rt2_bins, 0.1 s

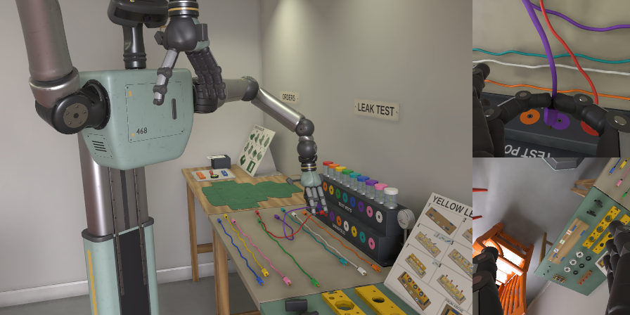R 456 -164 586, 0 0 -100, 0 100 0, 126, tips 0 -75 145, 23 74 147, 0 74 147, -23 74 147. L 253 623 95, 15 -9 -98, -78 61 -18, 1, tips 0 11 128, 23 -77 145, 0 -7 130, -23 -84 143. Base. Camera 1112 -753 628, -66 73 -20, 75 66 -4

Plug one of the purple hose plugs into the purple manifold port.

0 128 128 128 128 128 128 0 128 128 128 128 128 128 128 128 128 128 128 128 129 133 117 128 128 128 255 128 128 128 128 128 128 128 128 128 128 128 128 128 128 128
